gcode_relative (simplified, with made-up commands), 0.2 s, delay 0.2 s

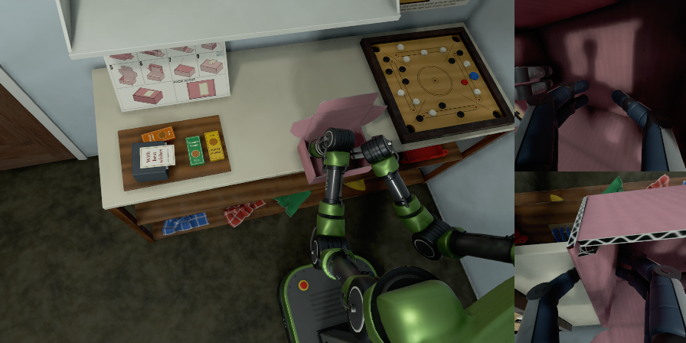R 565 -106 786, 34 1 -94, -1 100 1, 34, tips 0 -23 144, 12 30 146, -12 27 146. L 582 34 790, 13 -47 -87, 24 87 -43, 30, tips 0 24 145, 12 -23 146, -12 -23 147. Base. Camera 166 510 1900, 34 -17 -93, -24 -97 9

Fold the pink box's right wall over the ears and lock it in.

T1 G91 G1 X0.5 Y-3.9 Z-0.2 A0.7 B-0.3 C0.2 S15.4
T1 M100 (thumb) 0.0 1.9 -0.7
T1 M100 (index) 0.0 -2.2 -0.1
T1 M100 (middle) 0.0 -1.6 0.1
T2 G91 G1 X0.0 Y0.0 Z0.0 A0.0 B0.0 C0.0 S55.8
